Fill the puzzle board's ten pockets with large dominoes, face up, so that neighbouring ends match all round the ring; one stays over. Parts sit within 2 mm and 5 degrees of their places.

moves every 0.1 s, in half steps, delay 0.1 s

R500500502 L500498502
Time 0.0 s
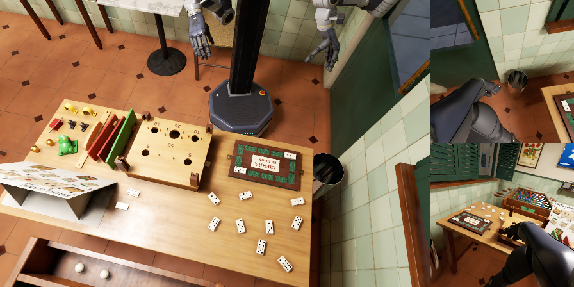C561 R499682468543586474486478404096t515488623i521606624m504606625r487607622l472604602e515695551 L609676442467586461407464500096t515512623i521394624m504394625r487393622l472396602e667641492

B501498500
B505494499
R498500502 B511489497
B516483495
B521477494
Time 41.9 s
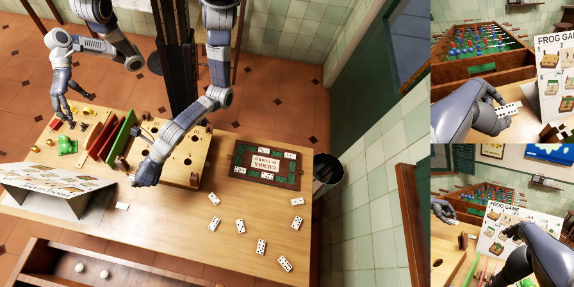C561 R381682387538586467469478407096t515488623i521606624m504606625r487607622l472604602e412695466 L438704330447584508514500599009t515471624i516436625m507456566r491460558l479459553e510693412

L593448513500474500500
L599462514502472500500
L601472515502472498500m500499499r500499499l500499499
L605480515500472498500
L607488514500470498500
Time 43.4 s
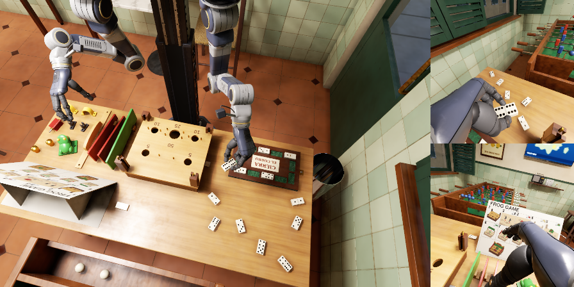C561 R381682387538586467469478407096t515488623i521606624m504606625r487607622l472604602e412695466 L523694339461586467435499576010t515471624i516436625m507455563r490457556l478458551e509698436

L605500513502470498500
L603502515502470498500
L603506515500468498500
L601512515500468498500
L599520514502470498500
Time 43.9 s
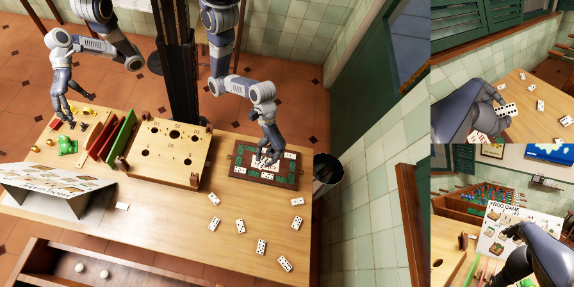C561 R382682387538586467469478407096t515488623i521606624m504606625r487607622l472604602e412695466 L553695342472587458416499554010t515471624i516436625m507455563r490457556l478458551e511697432

L597528512500472498500e517498493
L593542511500472500500
L589554513500472500500t503484495
L577566511500476498500
L565576511500480498500
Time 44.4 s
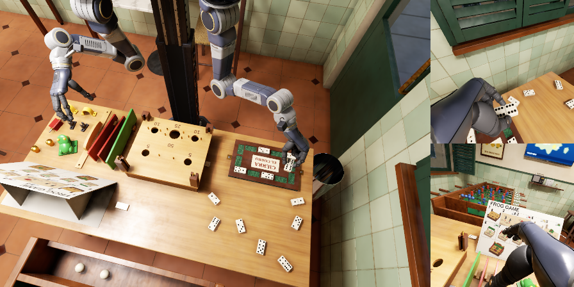C561 R382682387538586467469478407096t515488623i521606624m504606625r487607622l472604602e412695466 L578708345484587454405499531010t516470624i516436625m507455563r490457556l478458551e514697431

L549588508500484498500
L537596508500488498500
L523594506500492500500
L512588504500494500500
L504570503
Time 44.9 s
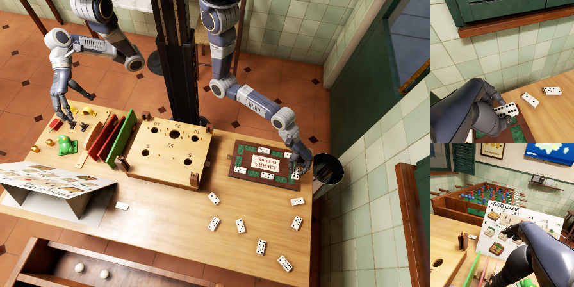C561 R382682387538586467469478407096t515488623i521606624m504606625r487607622l472604602e412695466 L588733346488587453402499521010t516470624i516436625m507455563r490457556l478458551e513697432

L498550502
L498526502
hold
hold
hold
hold
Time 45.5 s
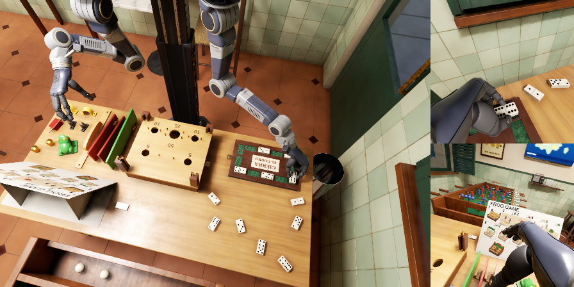C561 R382682387538587467469478407096t515488623i521606624m504606625r487607622l472604602e412695466 L588740346489587453402499521010t516470624i516436625m507455563r490457556l478458551e513697432

hold
L498498502
hold
L498498502
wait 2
L499502504500500498500
L499504504503502496500
L497506504
L500504502
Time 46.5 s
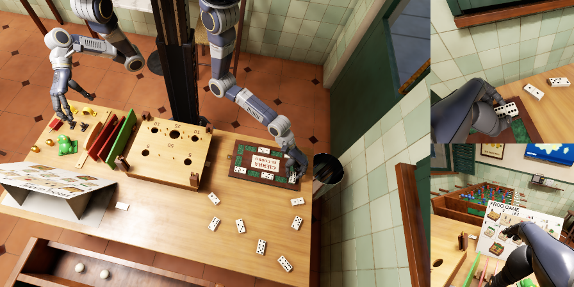C561 R382682387538586467469478407096t515488623i521606624m504606625r487607622l472604602e412695466 L588741346490588454402500522010t516470624i516436625m507455563r490457556l478458551e512697433

L500504502498500500500
L500504502496500501500
L499504504494500501500
L501502504494500501500
L500502502
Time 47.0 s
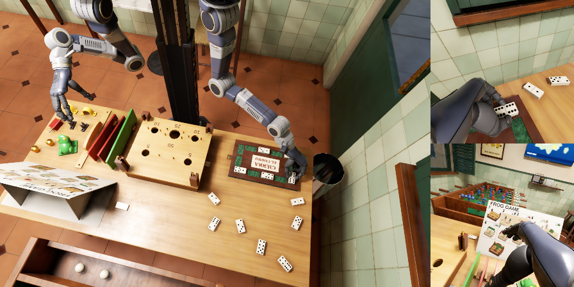C561 R382682387538586467469478407096t515488623i521606624m504606625r487607622l472604602e412695466 L588743346489587451402500522010t516470624i516436625m507455563r490457556l478458551e512698433

hold
Lt501484496i502516495
hold
Lt500488497i501512497
Lt500496499i500504499
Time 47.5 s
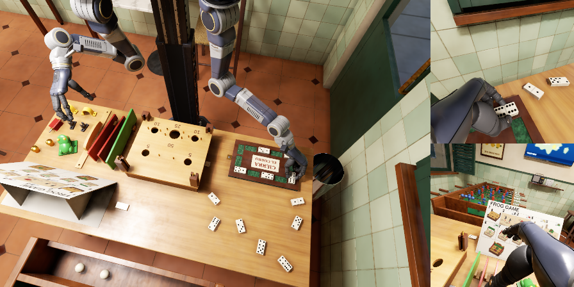C561 R382682387538586467469478407096t515488623i521606624m504606625r487607622l472604602e412695466 L588743346489586450402500522010t517470624i516436625m507455563r490457556l478458551e512698433

L500500502t500501500i500499500
Lt500502500i500498500
Lt500503500i501497500
Lt500504500i501496500
Lt499510500i500490500m500501505r500502504l500502503
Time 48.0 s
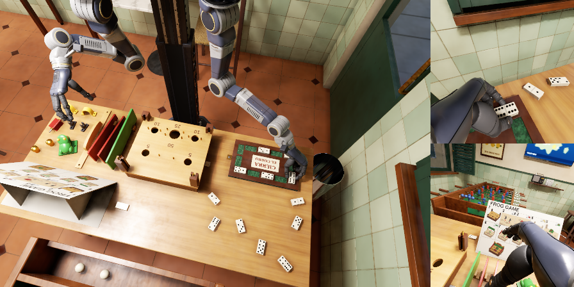C561 R381682387538586467469478407096t515488623i521606624m504606625r487607622l472604602e412695466 L588743346489586450402500522013t517473624i516433625m507455563r490457556l478458551e512698433

Lt498511500i499490500m500501506l500501504
Lt498511500i499490500m499500506r500502507l501502506
Lt498508500i499494500m499500506l500501502
Lt497506500i499496500m499500505l501502503
L500498502t498504500i500501500m500501504r500500502l501501503
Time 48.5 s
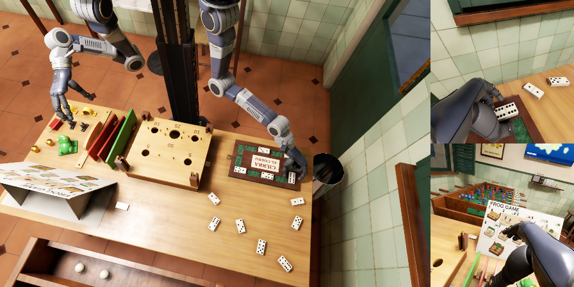C561 R381682387538586467469478407096t515488623i521606624m504606625r487607622l472604602e412695466 L588743346489586450402500522031t516484624i515420625m506456572r490459563l478460556e512698433

L498492502t497502500i500504500r500500502
L498472502r500500502
L498450500t500497500i500503500l500500501
L494424499t501495500r500501501
L488404498500504500500
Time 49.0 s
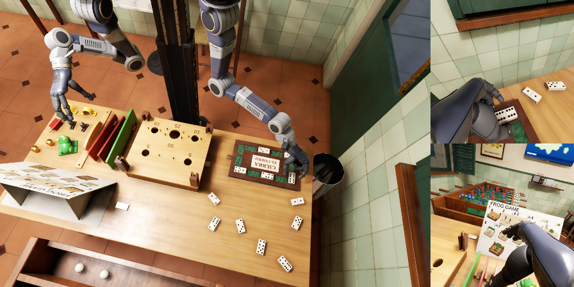C561 R382682387538587467469478407096t515488623i521606624m504606625r487607622l472604602e412695466 L587733346489586450402500522029t514484624i515424625m506457574r490459565l479461559e512698433

L476398498500508500500t501497500
L463398494500510500500
L449404491500514500500
L437414490500518500500
L423428487500522500500
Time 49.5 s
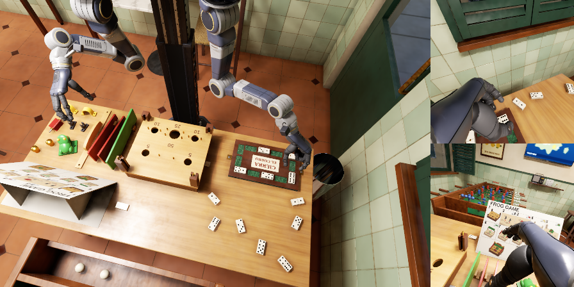C561 R382682387538587467469478407096t515488623i521606624m504606625r487607622l472604602e412695466 L576707344484586452405501532026t515481624i515425625m506457574r490460566l479461559e513697432

L414438484500524500500
L404452482502526502500
L400464481502528502500
L398474481500528500500
L396482481500528500500
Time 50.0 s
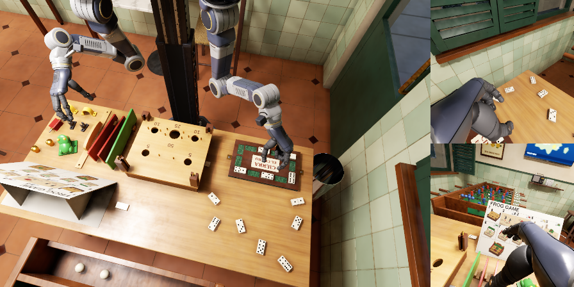C561 R381682387538587467469478407096t515488623i521606624m504606625r487607622l472604602e412695466 L549695339473587458416500554026t515481624i515425625m506457574r490460566l479461559e512697431

L394490480500530500500
L394496480500530500500
L396498481500528500500
L396498481500528500500
L396498481500530500500
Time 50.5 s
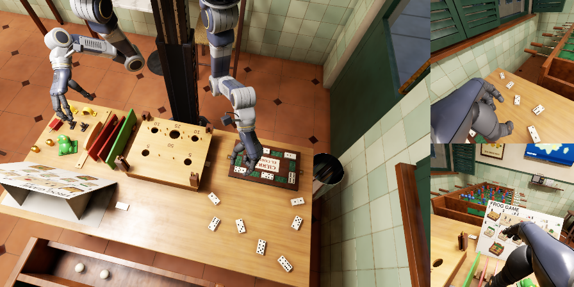C561 R381682387538586467469478407096t515488623i521606624m504606625r487607622l472604602e412695466 L520693333464587467433501575026t515481624i515425625m506457574r490460566l479461559e511697432

L394500480502528500500e511498484
L394500480502528500500
L396498481500528500500
L394498480500530502500
L394498480500528500500
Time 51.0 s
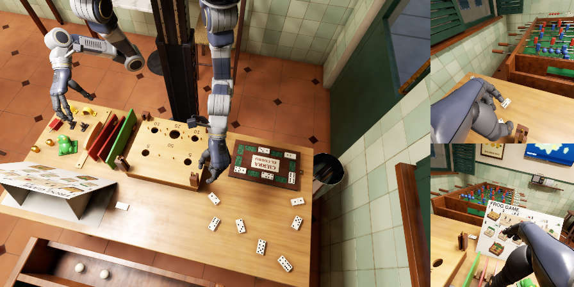C561 R381682387538586467469478407096t515488623i521606624m504606625r487607622l472604602e412695466 L490694328456588479456500590026t515481624i515425625m506457574r490460566l479461559e512696425

L396498481500528500500
L394498480500528500500
L394500480498528500500
L394502480498528500500
L396508481500528500500
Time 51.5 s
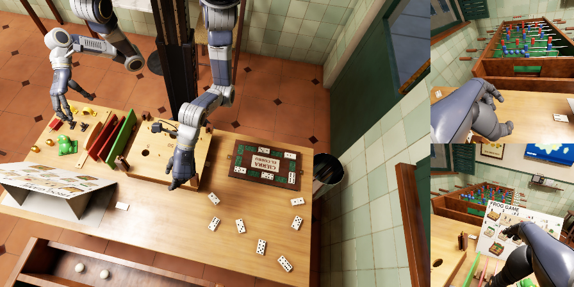C561 R381682387538586467469478407096t515488623i521606624m504606625r487607622l472604602e412695466 L463694323453588490479500598026t515481624i515425625m506457574r490460566l479461559e512693414

L398514481500528502500
L398524481500528502500e486478453
L400532481498526500500e483476455
L408544483498524500500
L414556484500524500500
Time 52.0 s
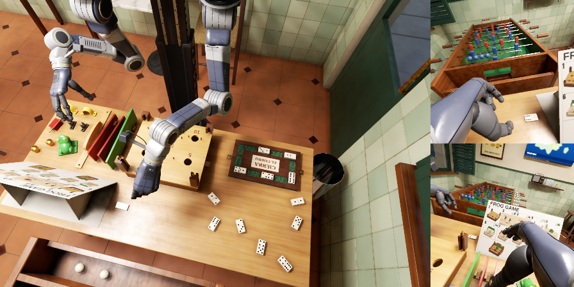C561 R381682387538586467469478407096t515488623i521606624m504606625r487607622l472604602e412695466 L435701318453588503505500600026t515481624i515425625m506457574r490460566l479461559e507687400

L423570485500520500500
L433580487498518502500
L449592491498514502500
L464598494498510502500
L478598496
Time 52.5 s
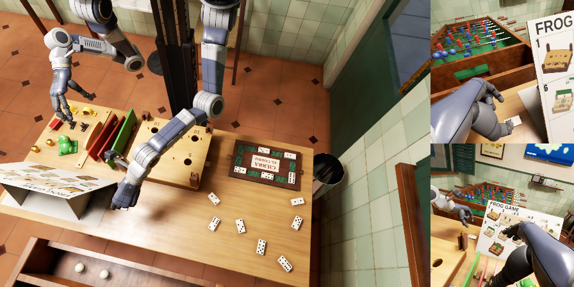C561 R381682387538586467469478407096t515488623i521606624m504606625r487607622l472604602e412695466 L415725314455588512524499597026t515481624i515425625m506457574r490460566l479461559e497681393

L488592498498502500500
L496572499
L502552498
L506528501
hold
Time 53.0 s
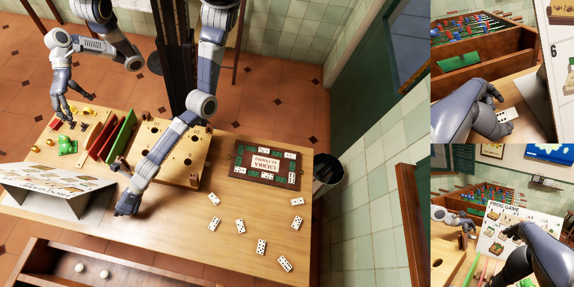C561 R381682387538586467469478407096t515488623i521606624m504606625r487607622l472604602e412695466 L413742314455589512525500597026t515481624i515425625m506457574r490460566l479461559e492680392

hold
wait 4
L502500502
hold
hold
hold
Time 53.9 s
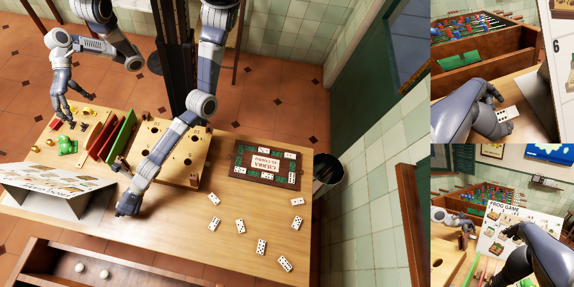C561 R381682387538586467469478407096t515488623i521606624m504606625r487607622l472604602e412695466 L414743314455589511525500597026t515481624i515425625m506457574r490460566l479461559e492680392

L499508504t500496500i500504500
L499516508
L499514506i500504500
L500510502500500502500t500496500i500504500
Li500504500
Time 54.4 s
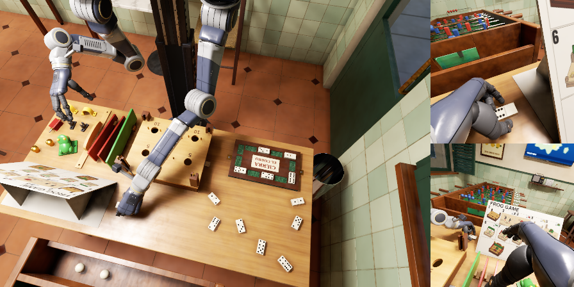C561 R381682387538586467469478407096t515488623i521606624m504606625r487607622l472604602e412695466 L413746314455588511525500597020t515478624i515428625m506457574r490460566l479461559e491680392

L502500502500500500500t500496500i500504500
Lt500496500i500505500
Li500505500
Lt500496500i500505500
Lt500496500i500505500
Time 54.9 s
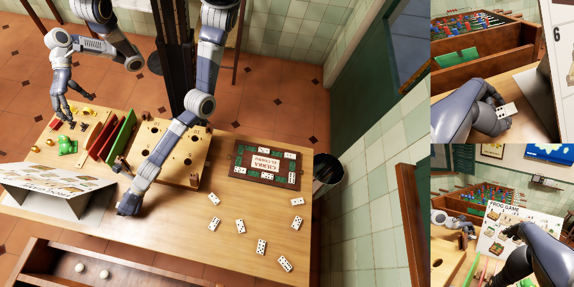C561 R381682387538586467469478407096t515488623i521606624m504606625r487607622l472604602e412695466 L413746314455588512525500597012t515473624i515435626m506457574r490460566l479461559e490679392

L502496502t500497499i500504499
L502484502t501491498i501510497m500500498r500499498l500499498
L504468503t502485495i503515494m500500497r500500497l501500497
L506450501t502483495i503516495m500500497
L510434502t502482495m500500497r500500497l501500497
L516420499i502516495m500500497r500500497e529502497
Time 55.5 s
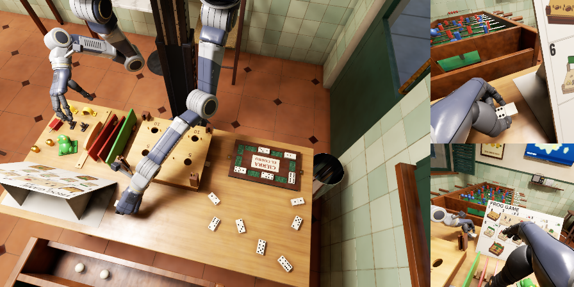C561 R381682387538586467469478407096t515488623i521606624m504606625r487607622l472604602e412695466 L414738314455588511525500597009t515471624i516437625m506457571r490460563l479461557e494681393

L523412496m500500497l500500498
L529412495m500500497r500500497l500500498
L531416495
L529432497m500500497r500499497l500499498
L525452498
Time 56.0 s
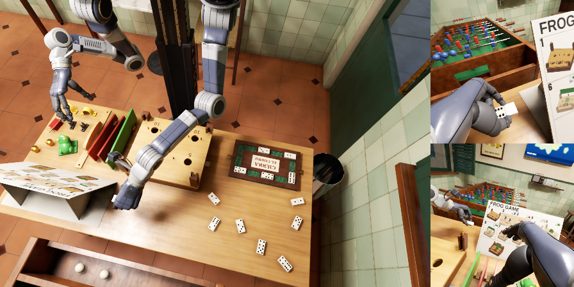C561 R381682387538586467469478407096t515488623i521606624m504606625r487607622l472604602e412695467 L420716313454588511524500597009t515471624i516436625m506457567r491460559l479461553e501681392

L514476498
Lm500499498r499499499l500499499
hold
hold
Lm500499499r500499499l500499499
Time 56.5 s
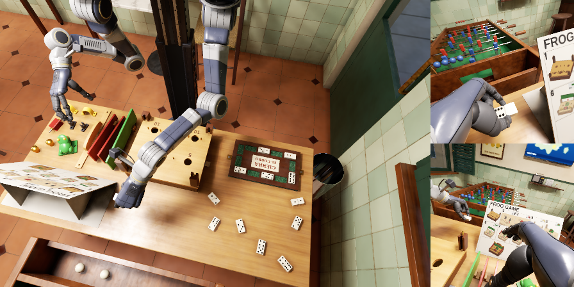C561 R381682387538586467469478407096t515488623i521606624m504606625r487607622l472604602e412695467 L423711312455588512525500597010t515471624i516436625m506456563r490458557l478459552e502681392

B501506500
B503516500
L506498501 B505527500
B507537500
B508547500
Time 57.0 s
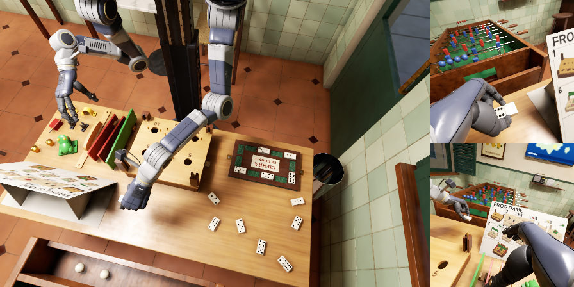C561 R389682385538586467469478407096t515488623i521606624m504606625r487607622l472604602e418695465 L430711310455589512525500597010t515471624i516436625m506455563r490458556l478458551e508681390

B509554500
B510559500
B512563500
B512565500
B511564500
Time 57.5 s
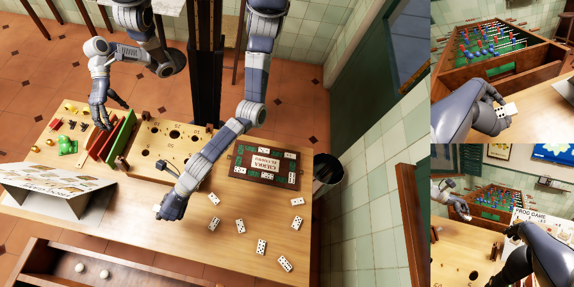C561 R420682377538586467469478408096t515488623i521606624m504606625r487607622l472604602e447695457 L462711302455588512525500597010t515471624i516436625m506455563r490458556l478458551e538681382

B511561500
B510556500
B509550500
B507543500
B506533500
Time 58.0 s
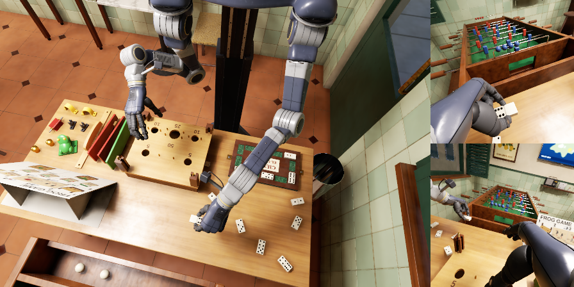C561 R454682368537587467469478407096t515488623i521606624m504606625r487607622l472604602e483695447 L495711293454588512525500597010t515471624i516436625m506455563r490458556l478458551e574681373

B504522500
B502511500
hold
hold
hold
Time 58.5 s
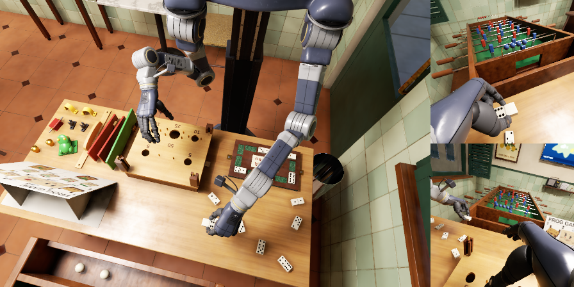C561 R459682366538586467469478408096t515488623i521606624m504606625r487607622l472604602e489695446 L500711291455588512525500597010t515471624i516436625m506455563r490458556l478458551e579681371

hold
hold
L522502514500508500500
L539506531500518500500
L557510546500528498500
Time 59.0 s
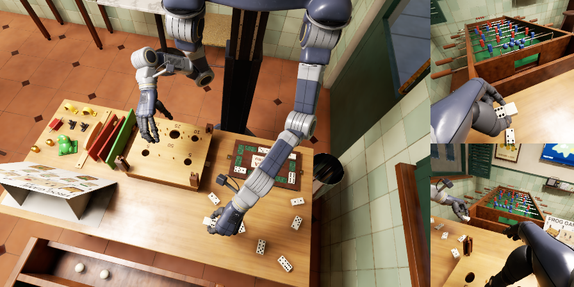C561 R459682366538586467469478407096t515488623i521606624m504606625r487607622l472604602e489695446 L505712294456588514531500595010t515471624i516436625m506455563r490458556l478458551e582683373

L568512552498534498500
L576514557498538500500
L579516560500540498500
L580516558500540498500
L578516558500540498500
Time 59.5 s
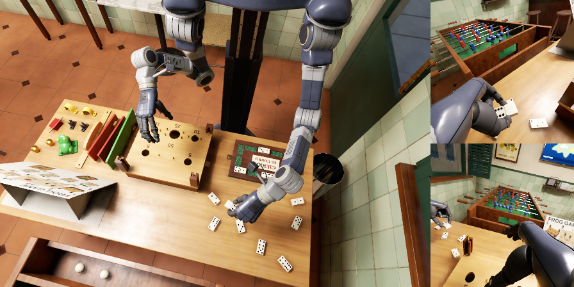C561 R459682366538586467469478407096t515488623i521606624m504606625r487607622l472604602e489695446 L523716308463589526558500581010t515471624i516436625m506455563r490458556l478458551e591688382

L577514559500540498500
L579516562498538498500
L579516562498538498500t503483495r500499499
L579516562500540498500
L577516559500540498500
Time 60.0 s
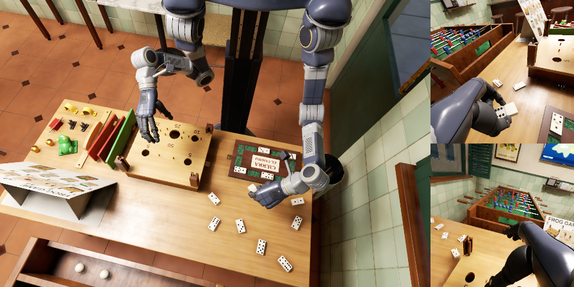C561 R459682366538586467469478407096t515488623i521606624m504606625r487607622l472604602e489695446 L547721326477591536585501553010t516471624i516436625m506455563r490457556l478458551e598692392

L577516559500540498500
L579516560500540498500
L579516562500540500500
L579518562498540500500e521500518
L579520562498540498500
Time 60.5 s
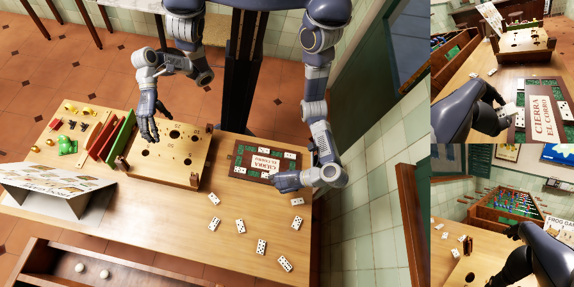C561 R459682366538586467469478407096t515488623i521606624m504606625r487607622l472604602e489695446 L568725342491592539598501519010t516471624i516436625m506455563r490457556l478458551e602693398

L577524559500538498500
L573528559500538498500e523498520
L570536556500536498500e538494525
L566542552500532498500e543490523
L545544536500522498500e534490516
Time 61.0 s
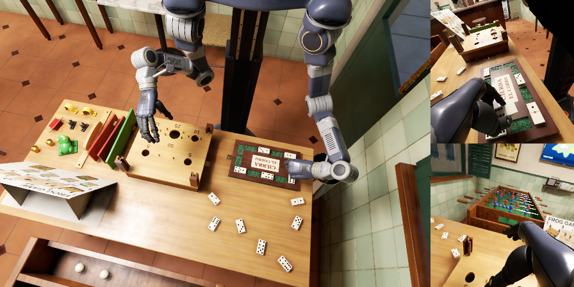C561 R459682366538586467469478407096t515488623i521606624m504606625r487607622l472604602e489695446 L588734357505592539599501485010t516471624i516436625m506455563r490457556l478458551e610692405

L521542518500510500500e525492506
L507528507500504500500e514496500
hold
hold
hold
hold
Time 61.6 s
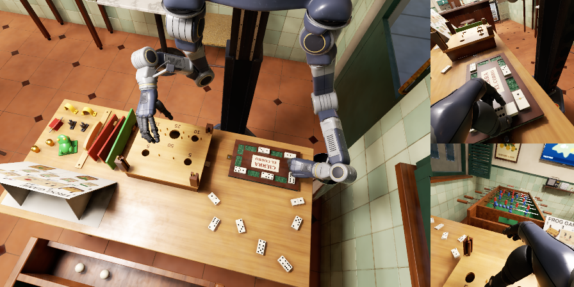C561 R459682366538586467469478407096t515488623i521606624m504606625r487607622l472604602e489695446 L591741359507592538598500481010t516471624i516436625m506455563r490457556l478458551e613691406

hold
hold
L498500500
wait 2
L500498502
hold
L498500502500502500500
L495502503500504500500
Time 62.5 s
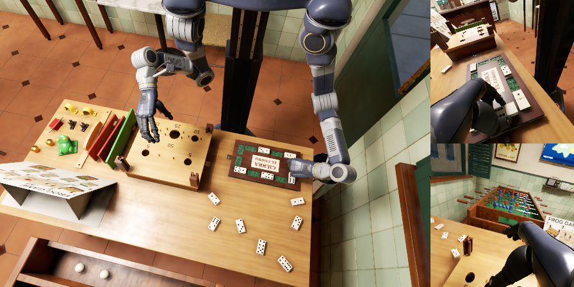C561 R459682366538586467469478407096t515488623i521606624m504606625r487607622l472604602e489695446 L591741359507592538598500481010t516471624i516437625m506455563r490457556l478458551e613691406

L495504503500506500500
L498504502
L500504502
L500504502502500500500
L500504502504500499500
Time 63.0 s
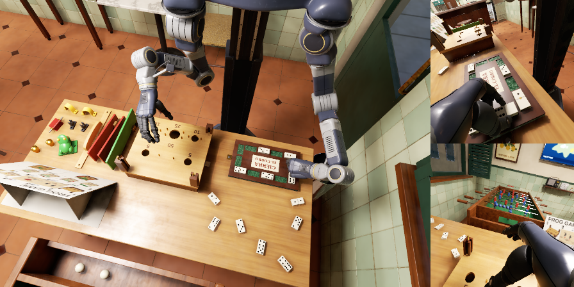C561 R459682366538586467469478407096t515488623i521606624m504606625r487607622l472604602e489695446 L590742359508592539597501477010t516471624i516436625m506455563r490457556l478458551e613691405

L500504500506500499500
L500504502506500499500
Lt501483495
hold
hold
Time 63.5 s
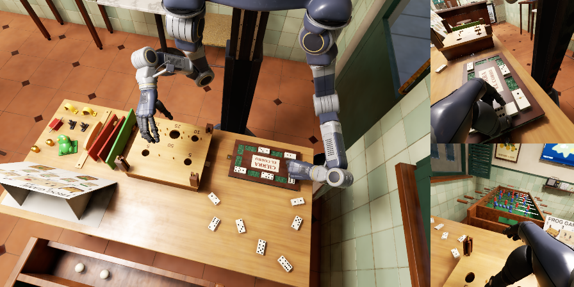C561 R459682366538586467469478407096t515488623i521606624m504606625r487607622l472604602e489695446 L591743359509590542597501477010t516471624i516436625m506455563r490457556l478458551e613690403

Lt501491498i501509498
Lt500499500i500501500
Lt500502500i500499500
Lt500503500i500498500
Lt500504500i500497500
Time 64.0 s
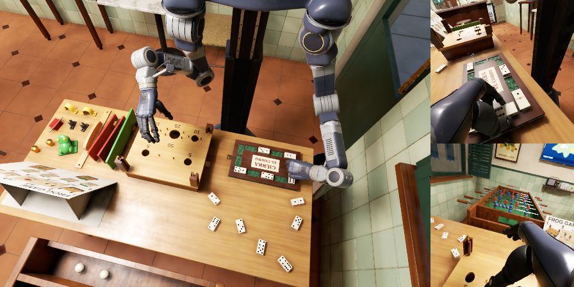C561 R459682366538586467469478407096t515488623i521606624m504606625r487607622l472604602e489695446 L590743359509590542597501477013t516472624i516434626m506455563r490457556l478458551e613690403

Lt500508500i500493500m500501502r500501502l500501501
Lt500518500i500483499m500501506r500502504l500502504
Lt499526499i500475498m500502507r500502507l501503504
Lt499525499i500479499m500501507l501501505
Lt499511499i500493500m500500506
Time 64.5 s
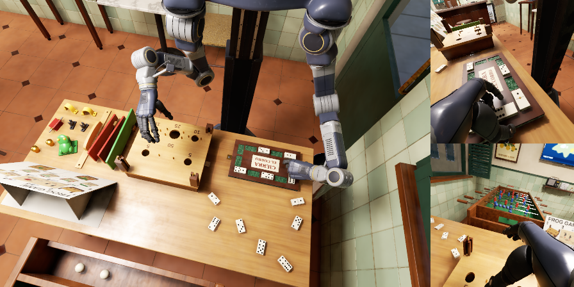C561 R459682366538586467469478407096t515488623i521606624m504606625r487607622l472604602e489695446 L591743359509590542597501478048t516497624i516410624m506457570r490459562l479461555e613690403

Lt499498501i499502501r500500502l500500502
Lr500500502l500500502
Lt500495501m500500501r500500502
Lt500497500i500501500r500500502l500500502
hold
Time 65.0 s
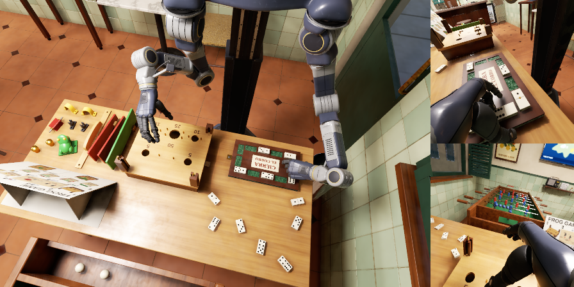C561 R459682366538586467469478407096t515488623i521606624m504606625r487607622l472604602e489695446 L591743359509590542597501477044t515494624i515412625m506457574r490459565l478461559e613690403

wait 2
L500496502
L500484500500498500500
L499464496500496500500e516492499
L498454486500488500500e530484493
L497456469500476500500e535478486
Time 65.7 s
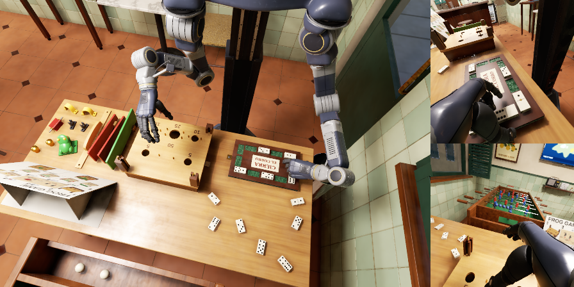C561 R459682366538586467469478407096t515488623i521606624m504606625r487607622l472604602e489695446 L590739359508590542598501479044t515494624i515413625m506457574r490459566l478461559e615690403

L493464456502468500500e534476481
L492476452502464500500e523482482
L492484450502462500500e509492485
L492490450502460500500e500496488
L492494452502462500500
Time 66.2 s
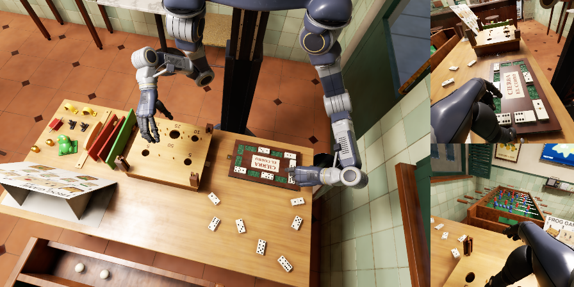C561 R459682366538586467469478407096t515488623i521606624m504606625r487607622l472604602e489695446 L588730346494589545599501512044t515494624i515413625m506457574r490459566l478461559e622685398

L492496452500462500500
L492496452500462500500
L492498452502462500500
L492500452502462500500
L492500452500462502500
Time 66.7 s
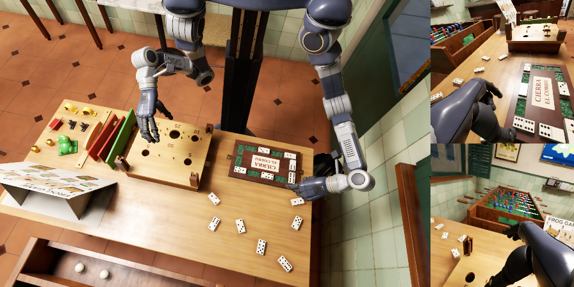C561 R459682366538586467469478407096t515488623i521606624m504606625r487607622l472604602e489695446 L585730332478588542589500546044t515494624i515413625m506457574r490459566l478461559e620685396

L491500454500462502500
L491498454500462500500
L492498452500462500500
L492500452500462500500
L491500454500462502500
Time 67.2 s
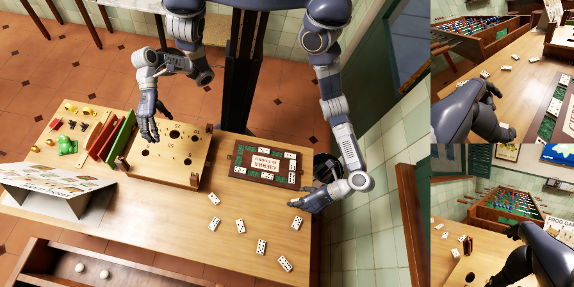C561 R459682366538586467469478407096t515488623i521606624m504606625r487607622l472604602e489695446 L583730317464588532566500575044t515494624i515413625m506457574r490459566l478461559e617686395

L491498454500462502500
L491498454500462502500
L491498454500462500500
L489500454500462500500
L489500454500462502500
